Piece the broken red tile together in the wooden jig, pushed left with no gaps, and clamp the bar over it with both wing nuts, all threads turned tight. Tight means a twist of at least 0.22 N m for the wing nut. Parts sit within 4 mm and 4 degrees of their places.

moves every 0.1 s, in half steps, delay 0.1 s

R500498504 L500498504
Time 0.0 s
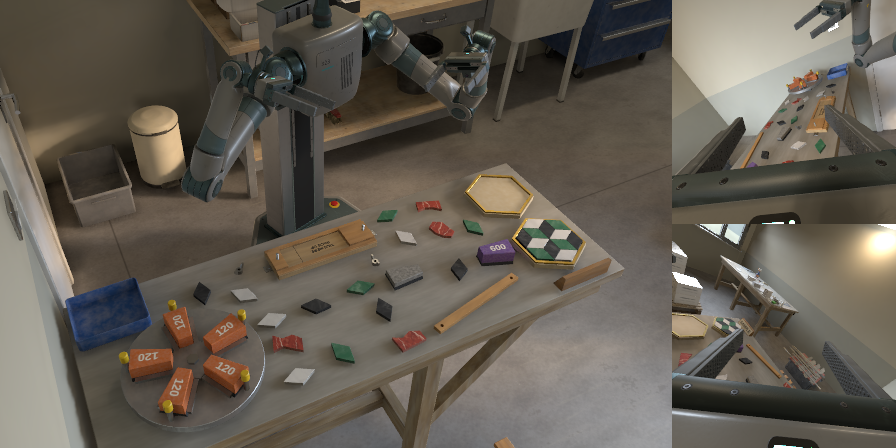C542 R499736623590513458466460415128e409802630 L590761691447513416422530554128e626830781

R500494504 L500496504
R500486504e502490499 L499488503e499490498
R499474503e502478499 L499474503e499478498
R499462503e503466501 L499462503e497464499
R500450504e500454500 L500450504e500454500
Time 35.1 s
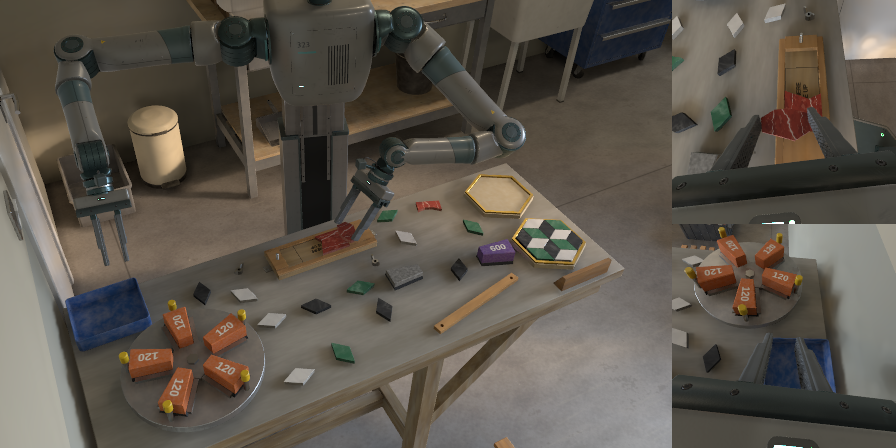C542 R371796539521577439406500466036e332719658 L511826602451581468445500584075e629774648

L372530486500518500500
L410536490498512501500
L447536497498508501500
L479524502
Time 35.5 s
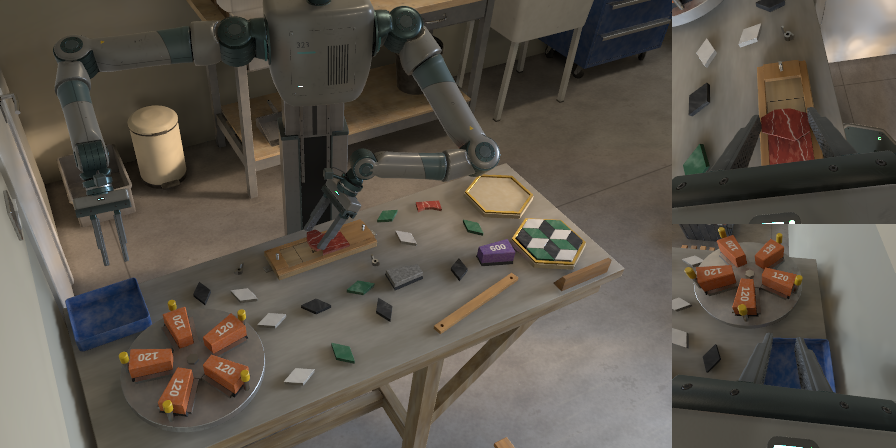C542 R371796539521577439406500466036e332719658 L490832599448581473454500589075e609781635

hold
hold
hold
hold
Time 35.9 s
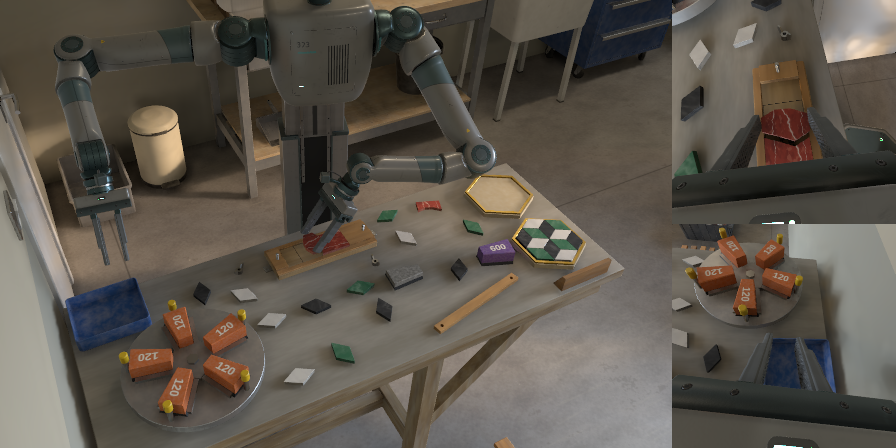C542 R371796540521577439406500466036e332719658 L488834599447581473455500589075e607784635

L503504501
L504510500
L505516502
L506518504
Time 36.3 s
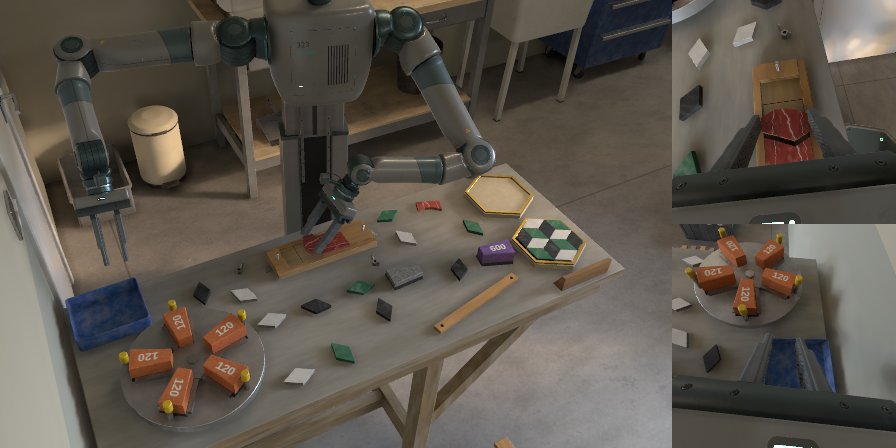C542 R371796539521577439406500466036e332719658 L488836599447581473455500589075e607784635

L506516504
L508512503
L510506505
L511502506
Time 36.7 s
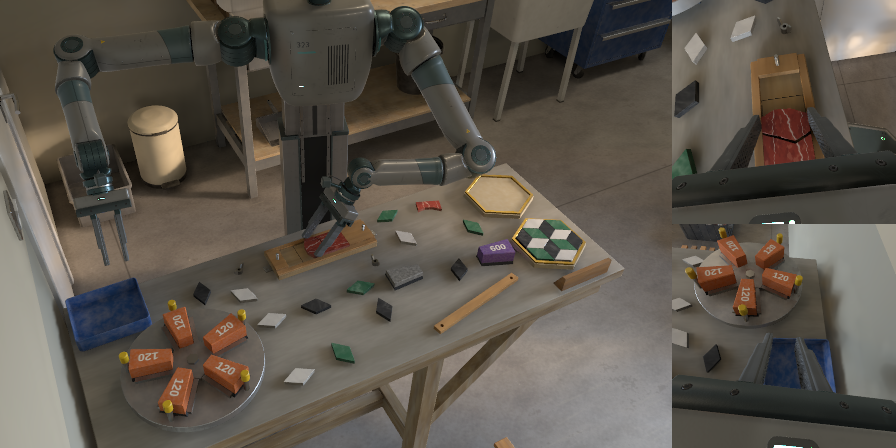C542 R371796539521577439406500466036e332719658 L489839599447581473455500589075e607785637

L509500507
hold
hold
hold
L503498503500500500513
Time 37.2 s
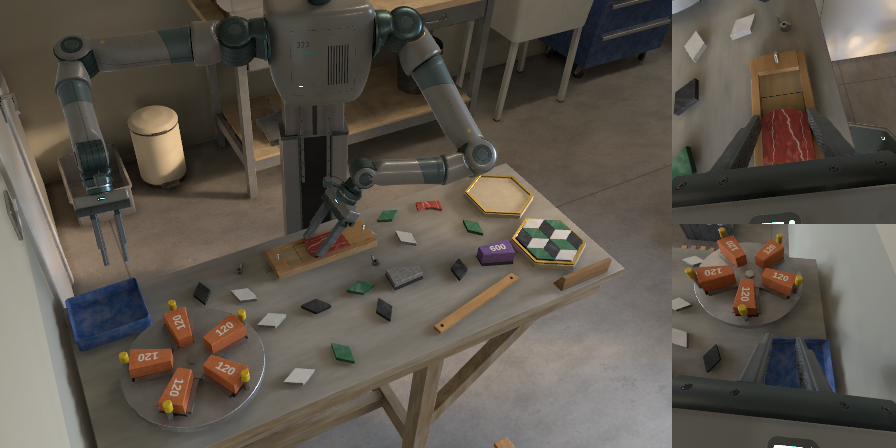C542 R371796539521577439406500466036e332719658 L490839599447581473455500589075e609785638

hold
hold
hold
L501492504
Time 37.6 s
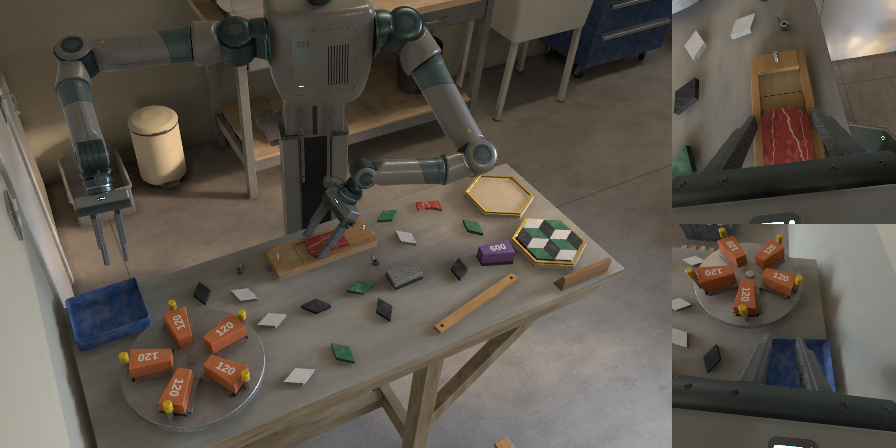C542 R371796539521577439406500466036e332719658 L491839599447581473455500589088e609785638

L504478505e504484488
L520458513500510500500
L546440529500524500500
L579438548500542500503
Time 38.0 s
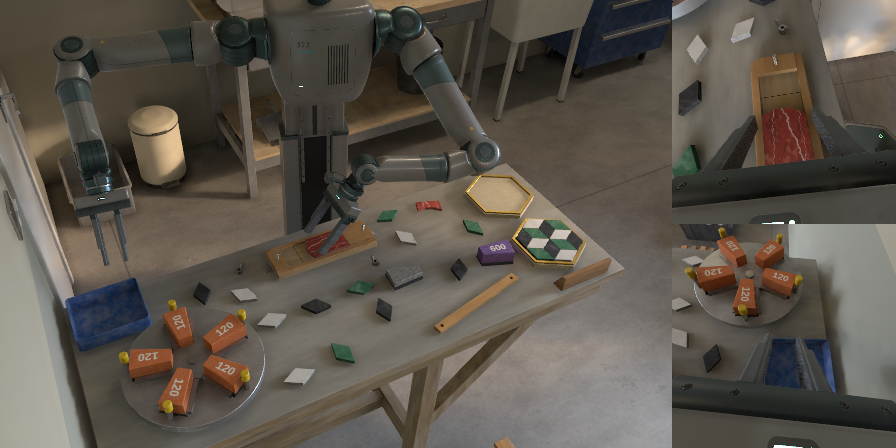C542 R371796539521577439406500466036e332719658 L492835601447581475458500591088e610783637

L606448568502558499500
L618464576502570499500
L619478578500574500500e594374521
L616488575500574500503e575388522
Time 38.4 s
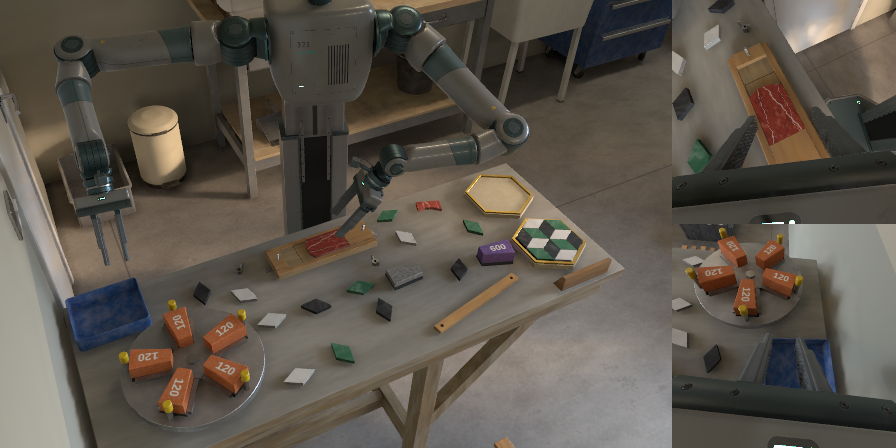C542 R371796539521576439406500466036e332719658 L510827612442581495492500600090e628765639

L614494571502576499500e557416525
L614496571502578499500e543440528
L620498575502582499500e534456527
L630498580502586499500e530464527
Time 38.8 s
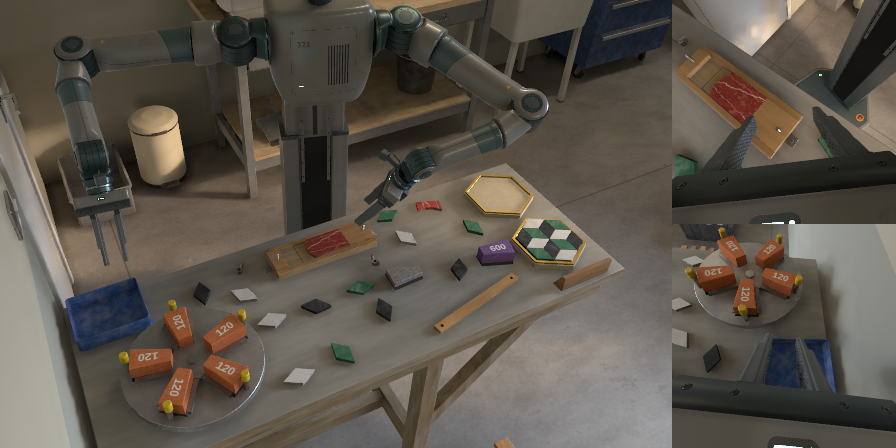C542 R371796539521577439406500466036e332719658 L530826624446582520536501593091e640749644

L637498581502590499500e525472525
L643500583502592499500e521472522
L644502583502590499500e520476522
L647506579502586499500e522478528
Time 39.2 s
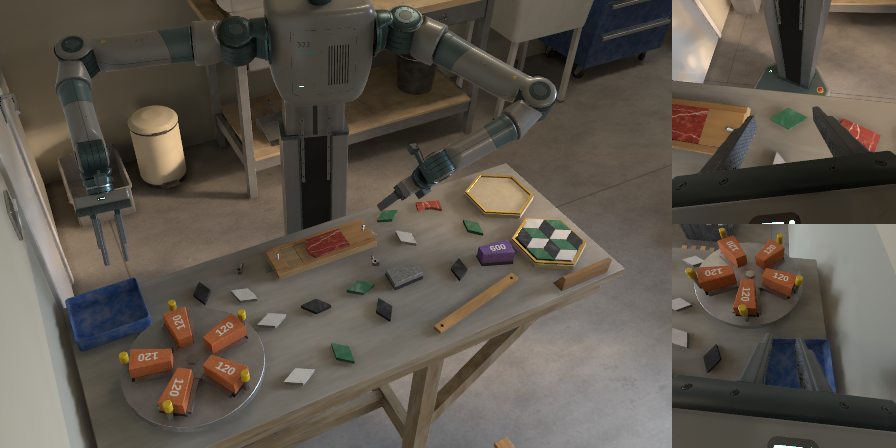C542 R371796539521577439406500466036e332719658 L550826637461582542574501567091e645743650

L641516573499576498500e522484534
L630524567499566498500e520488535
L600532551501548497500
L564534533501532497500
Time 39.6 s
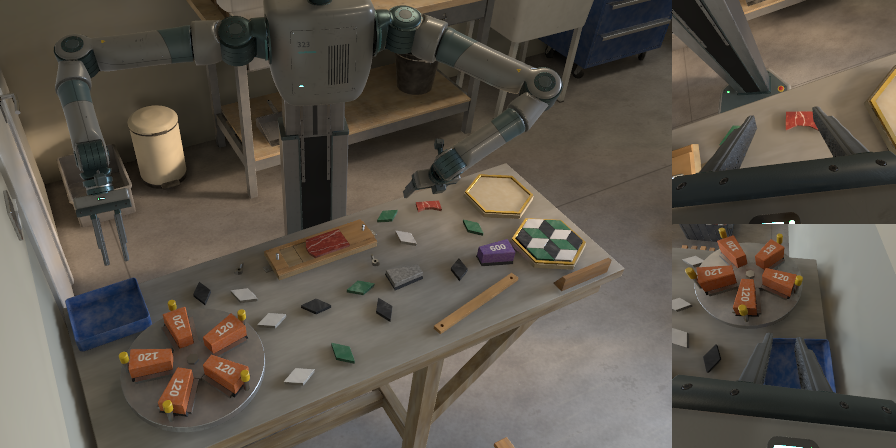C542 R371796539521577439406500466036e332719658 L576829651486582555597501523091e649740657

L533526517501518497500
L514514507
hold
hold
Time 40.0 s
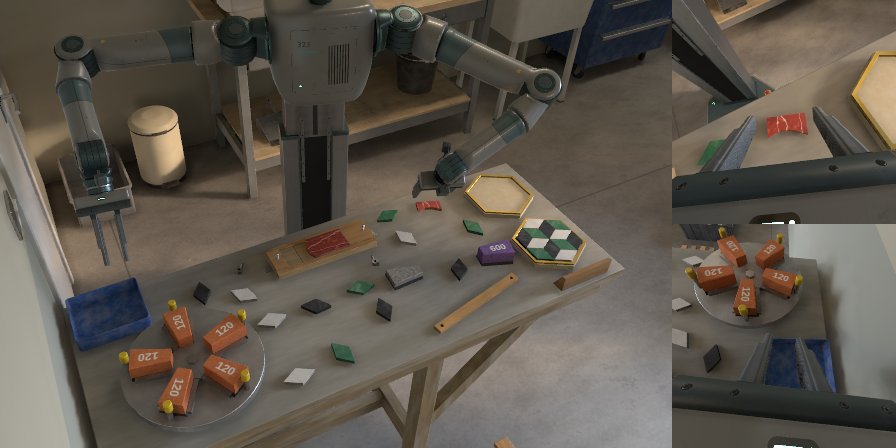C542 R371796539521577439406500466036e332719658 L582833654493582557599500512091e650741658

hold
L501508504
L500518506
L500536511
L501548513
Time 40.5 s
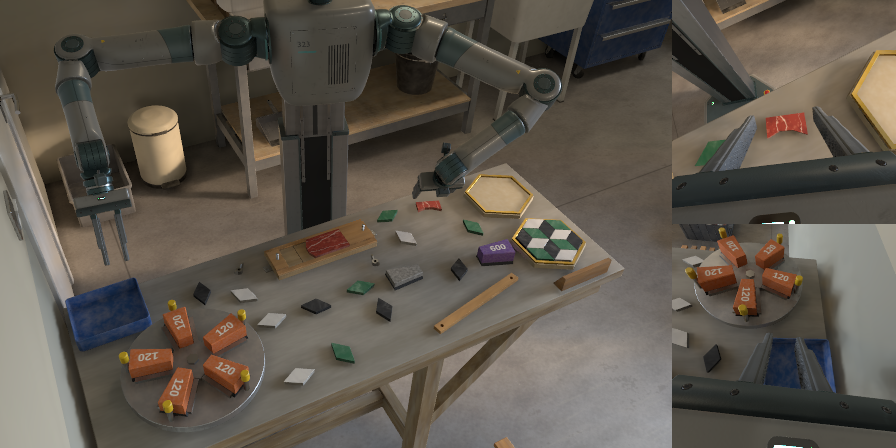C542 R371796540521577439406500466036e332719658 L582834654493582557599500512091e650741658

L502548510
L503538507
L502522506
L501512502
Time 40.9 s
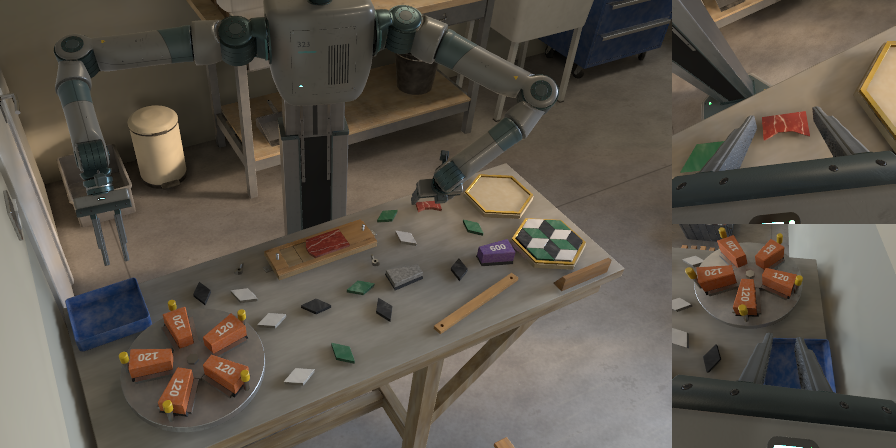C542 R371796539521577439406500466036e332719658 L582842655493582557599500512091e648746658

hold
hold
hold
L501500504498500501474
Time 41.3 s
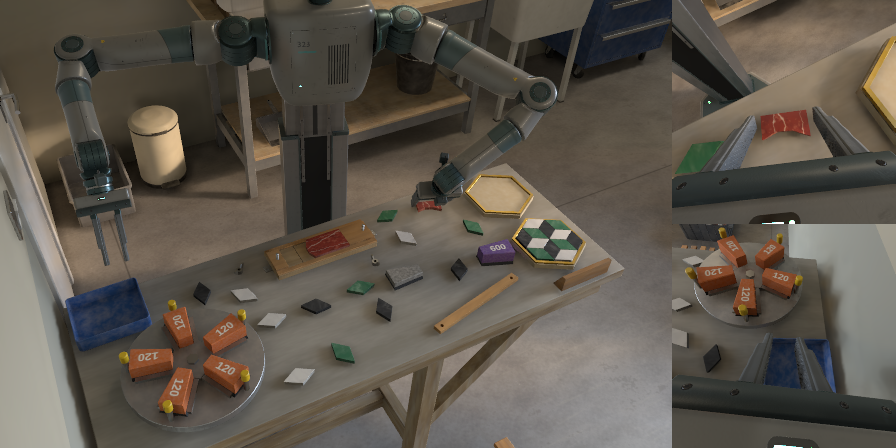C542 R371796539521577439406500466036e332719658 L582844655493582557599500512091e648746658

hold
hold
hold
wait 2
L500484500
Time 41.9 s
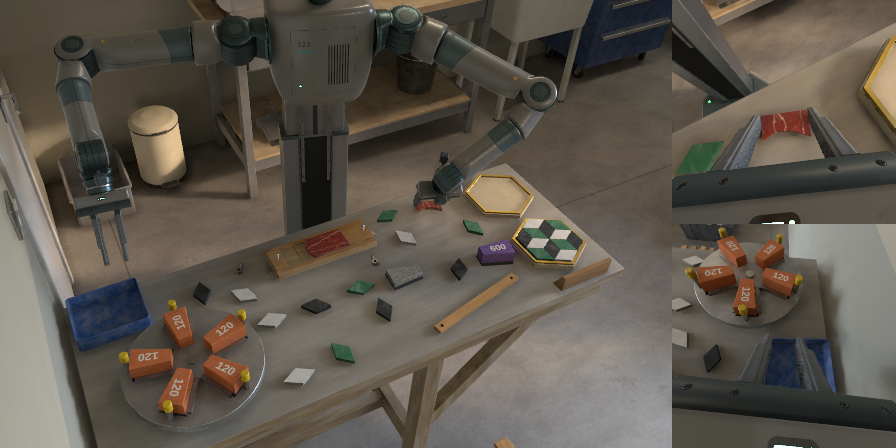C542 R371796539521577439406500466036e332719658 L582844656493582557599500512075e648746658

L495466498500498500500
L473438487500486500500
L447420476500472500500e501470487
L414422457500456500500e493474472
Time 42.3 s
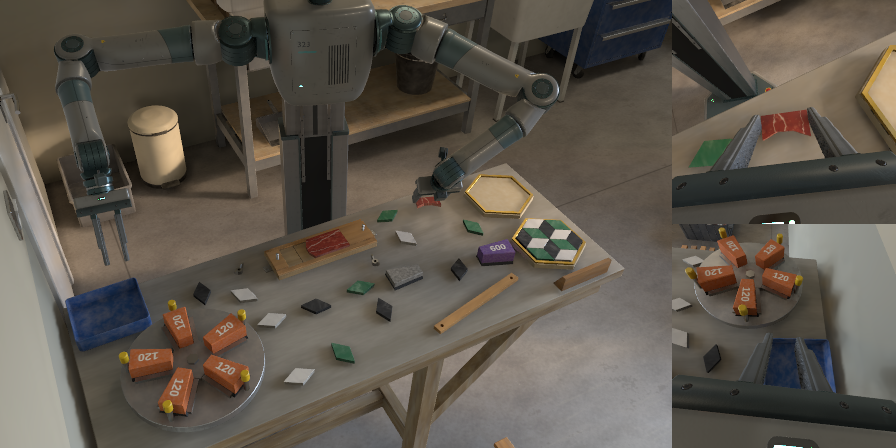C542 R371796539521577439406500466036e332719658 L579837654491582556599500516075e649744658

L387436443501446502500e481488458
L368458434503436501500e472506451
L359474427501430502500e468516450
L356488424501424502500e468524457
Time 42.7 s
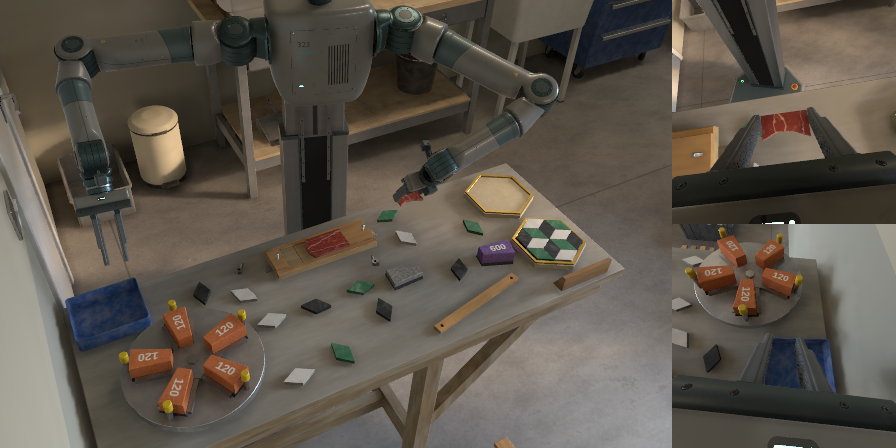C542 R371796539521577439406500466036e332719658 L560827644473582550588499548075e647741652

L357496421499420503500e467526459
L359498420499416503500
L358500418499416503500
L360498418499416503500
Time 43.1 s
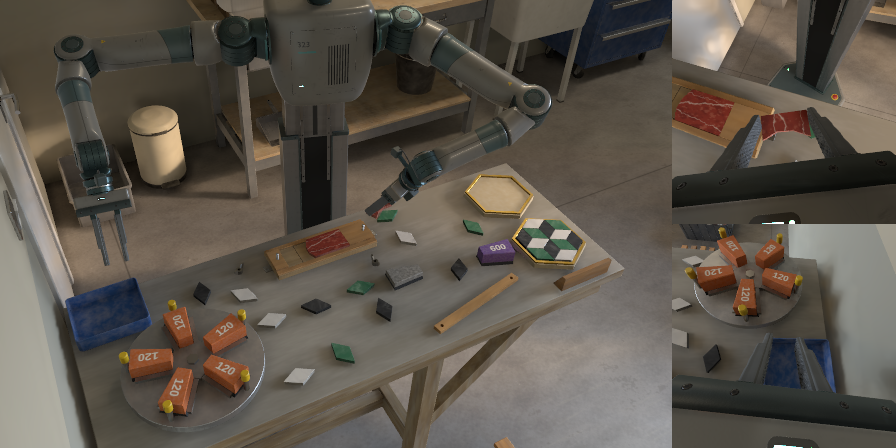C542 R371796539521577439406500466036e332719658 L538826631455582535561499579075e641745644

L360498418498416501500e442568461
L362498417498418501500e429584461
L364500416496420501500
L366502415497424503500
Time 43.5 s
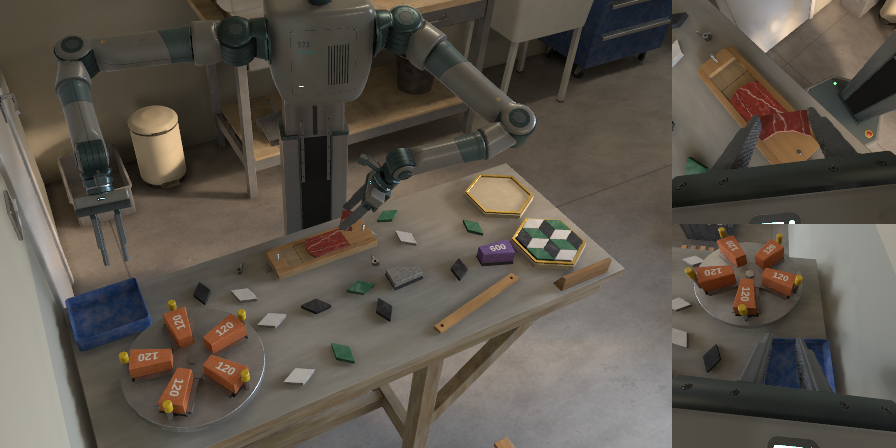C542 R371796539521577439406500466036e332719658 L511826614444583506509499600075e630756636

L369508418497430503500
L377520424496438501500
L394530432496446501500
L425536452498460501500e406568490
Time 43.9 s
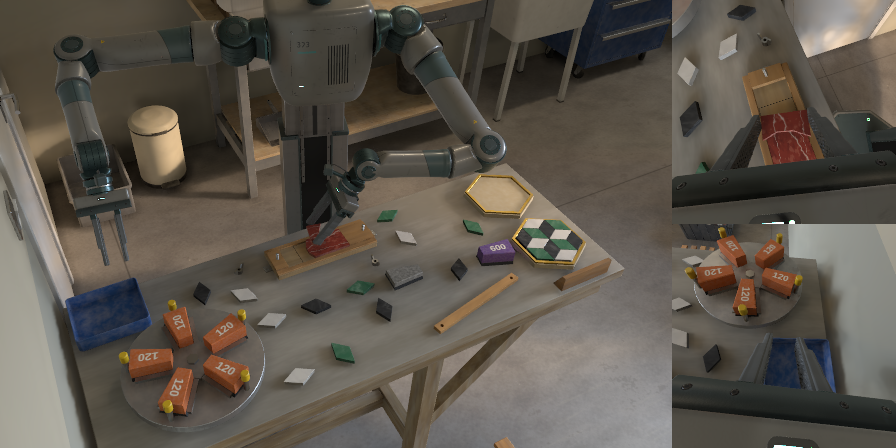C542 R371796539521577439406500466036e332719658 L488828600446582483470499595075e611772628

L457536474498474501500e442546501
L485526489
hold
hold
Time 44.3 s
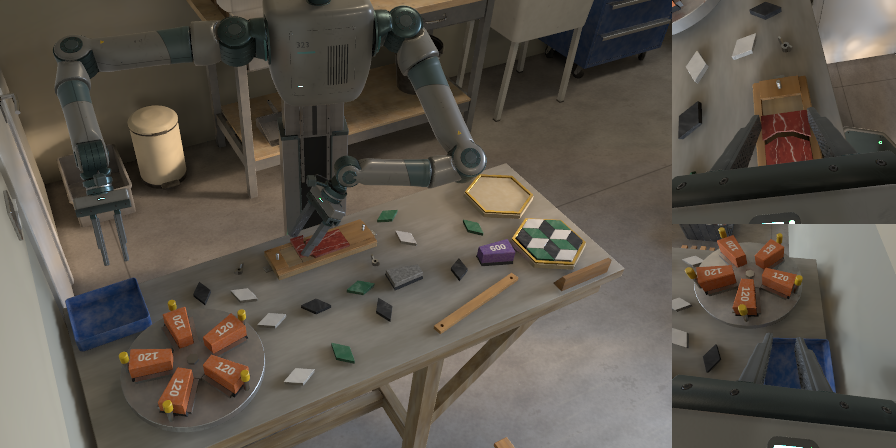C542 R371796539521577439406500466036e332719658 L480834595449582475456499590075e599782628

L501498502
hold
hold
hold
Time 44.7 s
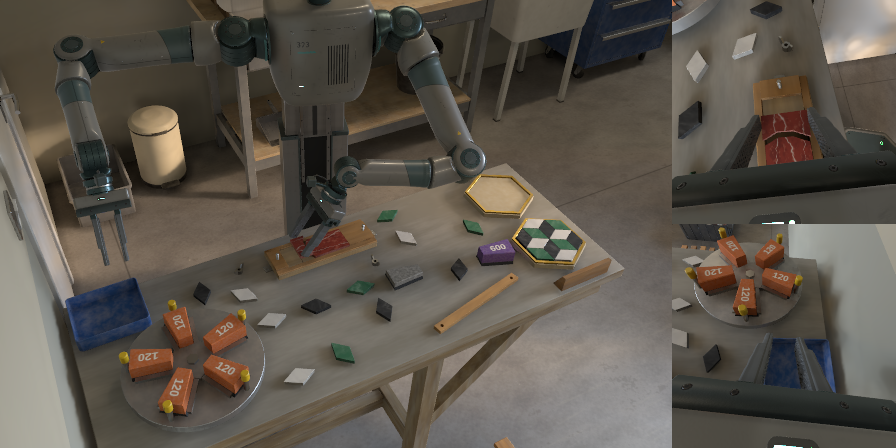C542 R371796539521577439406500466036e332719658 L480834595449582475456500590075e598782628

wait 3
L503504503500498500500
L505510502
L505518502
L505520502
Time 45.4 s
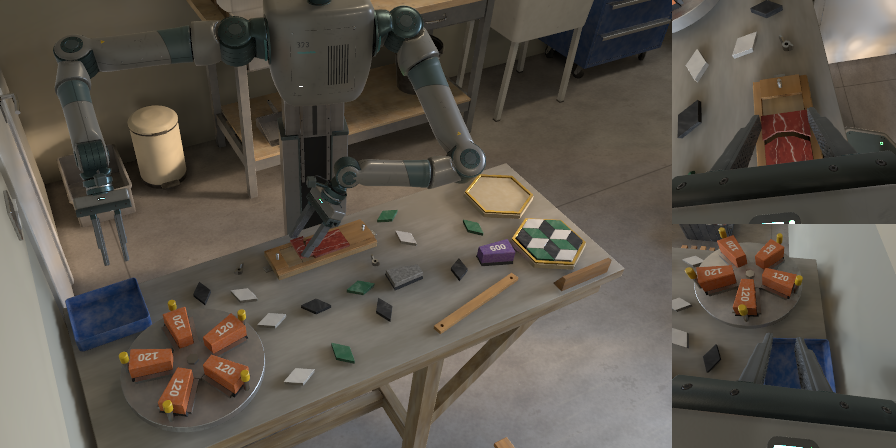C542 R371796539521577439406500466036e332719658 L480835595449582475455500589075e598783628

L506518504
L509512505
L509506507
L511502506
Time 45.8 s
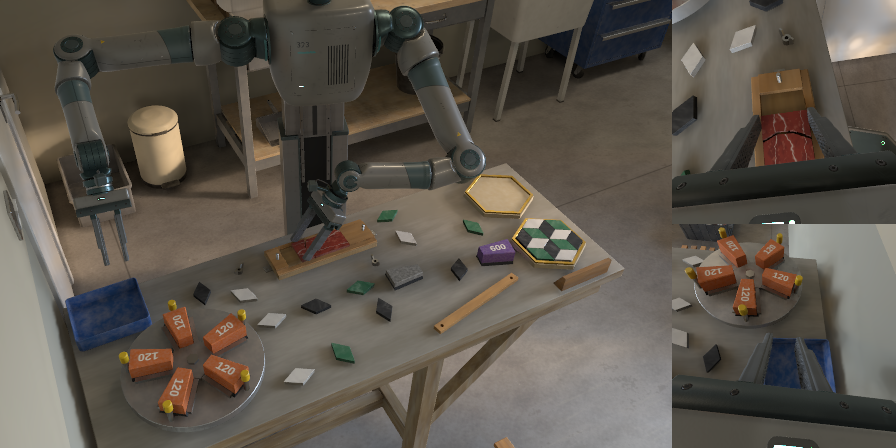C542 R371796539521577439406500466036e332719658 L481839595449582474455500589075e599784630

hold
hold
L506498504499500498500
hold
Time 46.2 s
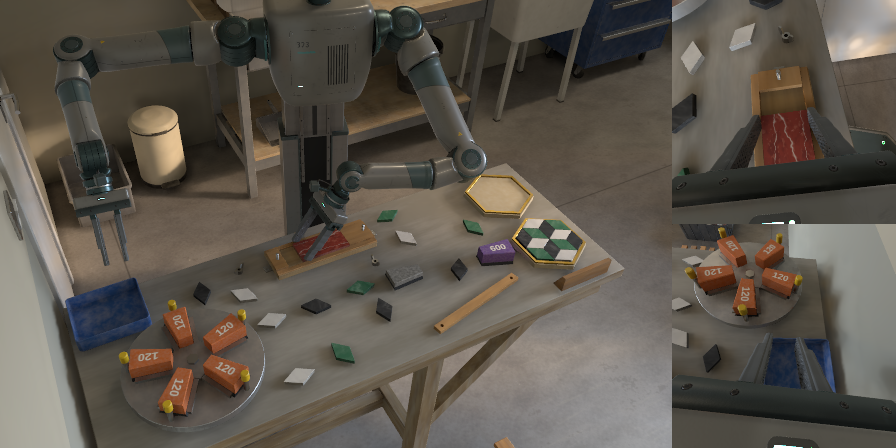C542 R371796539521577439406500466036e332719658 L482839595448582474455500589075e600784631

hold
L503498503500500500500
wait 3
L503498503500500500513
hold
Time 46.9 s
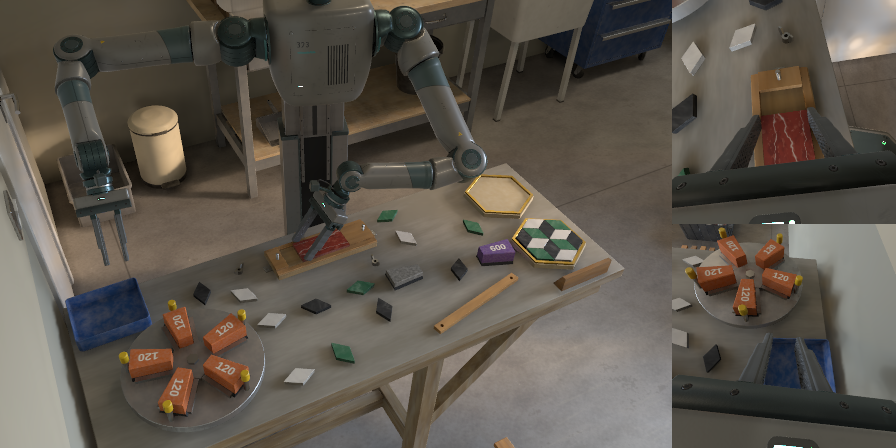C542 R371796539521577439406500466036e332719658 L482839595448582474455500589075e600784631

hold
L504486500
L511472500499500498500
L535452491499498498500
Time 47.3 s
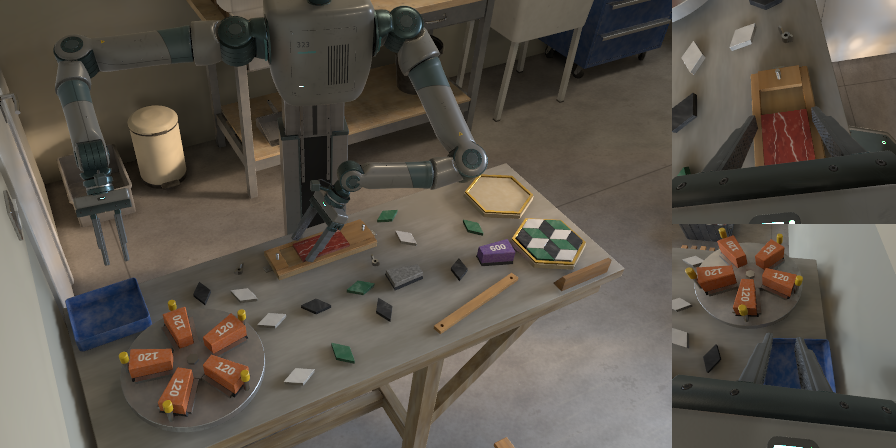C542 R371796539521577439406500466036e332719658 L482839595448582474455500589088e600784631

L565438481500496500460
L599440467499496503460
L624452460499496503460e606432529
L639470454498494505489e612432544
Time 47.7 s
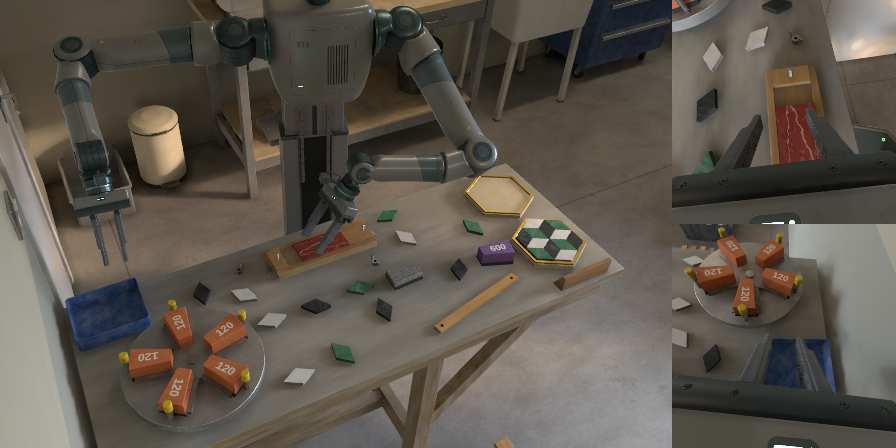C542 R371796539522577439406500466036e332719658 L492829592449582473453500589055e609778631

L644482452498494505500
L646492451498494505500
L646494451497492503500
L646496451497492503500
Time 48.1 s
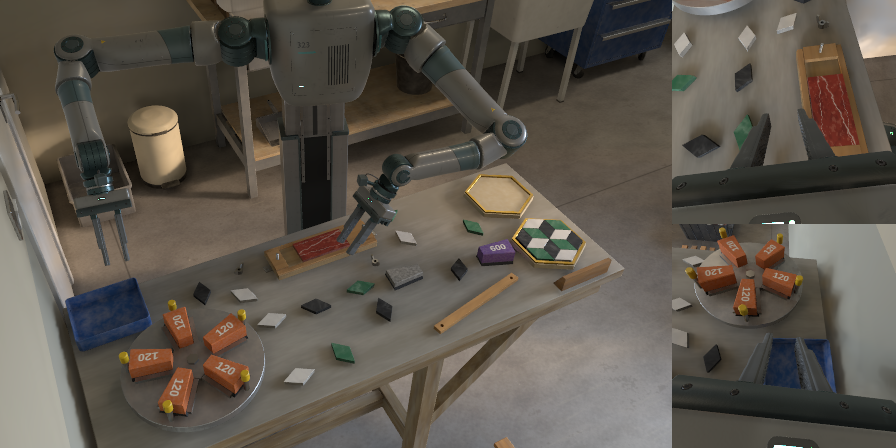C542 R371796539521577439406500466036e332719658 L517826584448580470451500587044e628766641

L646498451497492503500e568444557
L647498448498492505500
L647498448498492505500
L648498450497492503500
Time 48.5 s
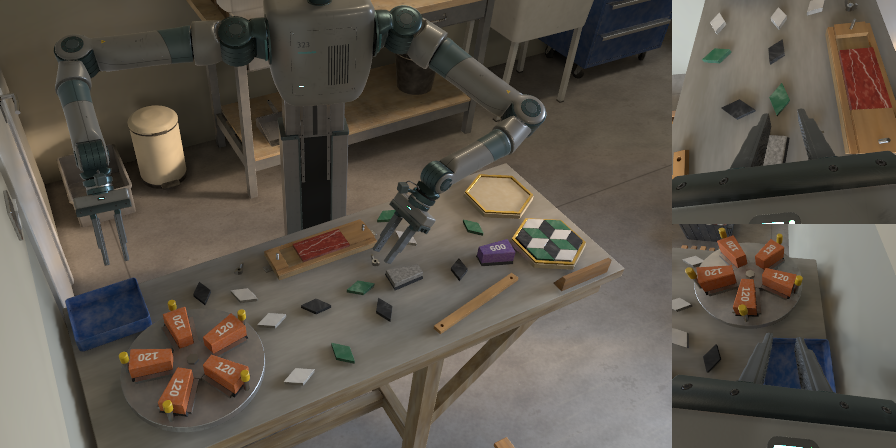C542 R371796540521576439406500466036e332719658 L542825575447578467447500585044e641757652

L648496450497492503500
L646496451497492503500
L646498451497492503500
L646502451497492503500
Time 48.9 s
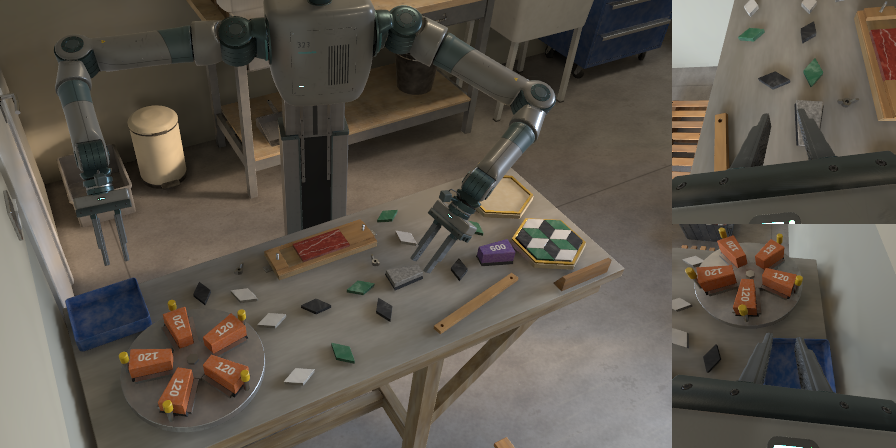C542 R371796539521577439406500466036e332719658 L568825566447577463443500582044e648751660

L646508451497492503500
L637518455497494503500
L624530460496496501500
L591536470496496501500
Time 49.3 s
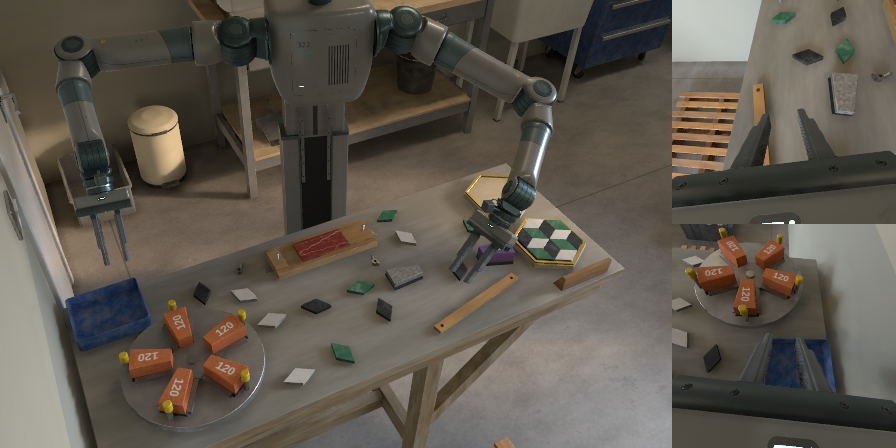C542 R371796539521577439406500466036e332719658 L594827557447575460439499579044e649752664

L555538482
L525528492
hold
hold
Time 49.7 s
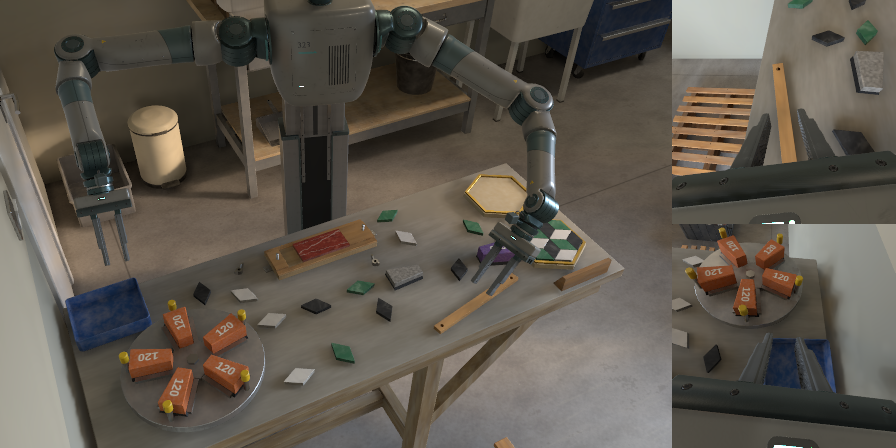C542 R371796539521577439406500466036e332719658 L606833553447574458438499578044e647756662

hold
hold
hold
L500506500
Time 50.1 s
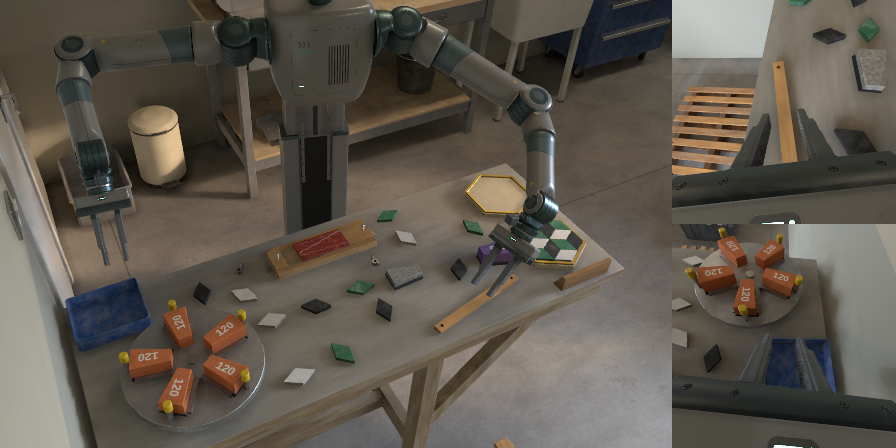C542 R371796540521577439406500466036e332719658 L606834553447574458438500578044e647756662

L497516497
L491534493
L488546492e478522476
L489546494
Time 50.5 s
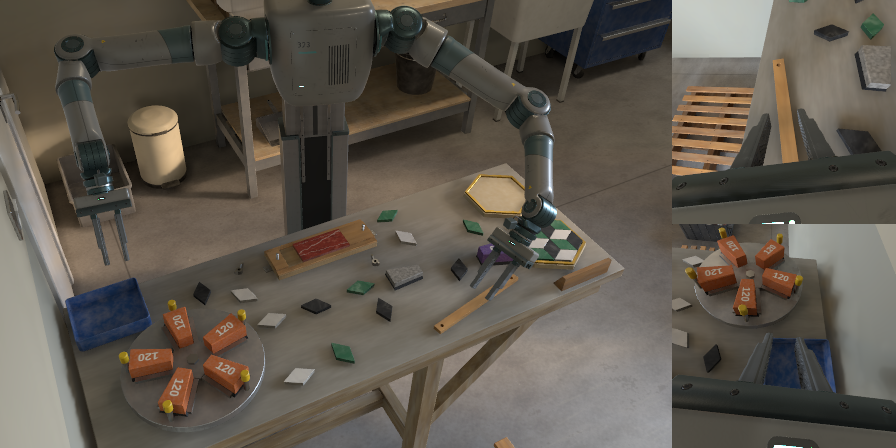C542 R371796540521577439406500466036e332719658 L605837552447574458438500578044e645758661

L493536498499500498500
L498522501
hold
L501502502
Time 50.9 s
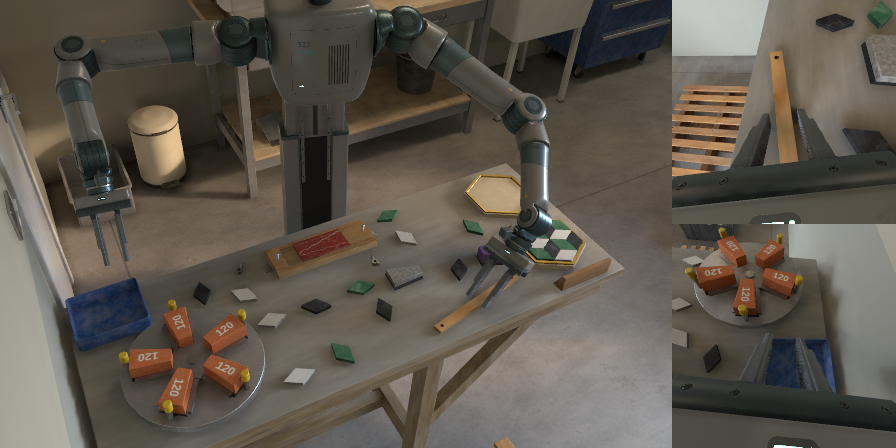C542 R371796539521577439406500466036e332719658 L604844551447574458438500578044e643761658

L501500502
L501500502500500500471
hold
hold
hold
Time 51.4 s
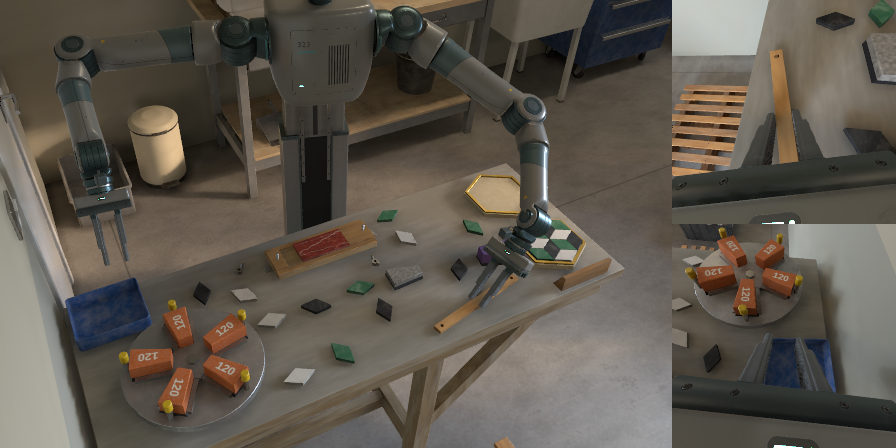C542 R371796539521577439406500466036e332719658 L604844551447574458438500578025e642761658

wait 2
L499482503
L494462507
L475432514
L448412527500504500500
